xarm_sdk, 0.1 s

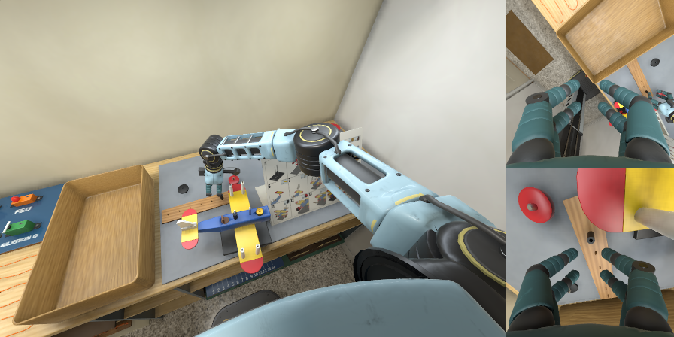R 544 -23 97, 4 13 -99, -96 28 0, 32, tips 19 -24 131, 19 24 131, -19 24 131, -19 -24 131. L 358 357 416, 0 0 -100, 80 -60 0, 26, tips 19 21 131, 19 -21 131, -19 -21 131, -19 21 131. Base. Head -21 50. Camera 126 -25 699, 59 -23 -77, -35 -94 0
right.set_servo_cartesian([544.2, -22.6, 97.4, 179.9, 7.9, -106.2])
right.set_gripper_position(242)
right.move_thumb(18.6, -24.1, 131.4)
right.move_index(18.6, 23.9, 131.4)
right.move_middle(-18.6, 24.0, 131.1)
right.move_ring(-18.6, -24.0, 131.3)
left.set_servo_cartesian([358.5, 356.7, 415.7, -179.9, 0.1, 52.9])
left.set_gripper_position(200)
left.move_thumb(18.6, 21.0, 130.6)
left.move_index(18.6, -21.5, 131.0)
left.move_middle(-18.6, -20.7, 131.0)
left.move_ring(-18.6, 20.5, 130.7)
base.move(0.0, 0.0, 0.0)
head.move(-20.7, 50.4)

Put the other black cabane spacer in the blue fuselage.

right.set_servo_cartesian([543.6, -22.6, 93.5, 179.9, 7.9, -106.2])
right.set_gripper_position(246)
right.move_index(18.6, 24.5, 131.3)
right.move_middle(-18.6, 24.5, 131.1)
right.move_ring(-18.6, -24.5, 131.2)
left.set_servo_cartesian([358.7, 357.0, 415.5, -179.9, 0.1, 52.9])
left.set_gripper_position(201)
left.move_thumb(18.6, 21.8, 130.6)
left.move_index(18.6, -21.2, 130.9)
left.move_middle(-18.6, -20.9, 131.0)
left.move_ring(-18.6, 20.1, 130.5)
